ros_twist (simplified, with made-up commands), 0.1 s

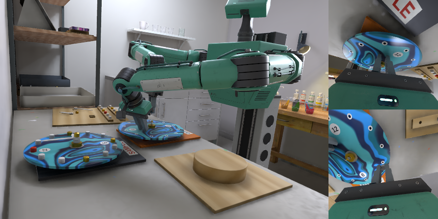R 493 -85 86, 0 0 -100, -8 -100 0, 12. L 594 46 52, -47 -27 -84, 50 -87 0, 13. Base. Camera 962 800 292, -51 -84 -19, -86 50 8

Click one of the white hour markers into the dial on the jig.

right_twist: {linear: {x: -0.003, y: 0.006, z: -0.043}, angular: {x: 0.00, y: 0.00, z: 0.00}}
right_gripper: {position: 0.000}
left_twist: {linear: {x: 0.000, y: 0.000, z: 0.000}, angular: {x: 0.00, y: 0.00, z: 0.00}}
left_gripper: {position: 0.013}
cmd_vel: {linear: {x: 0.000, y: 0.000}, angular: {z: 0.00}}
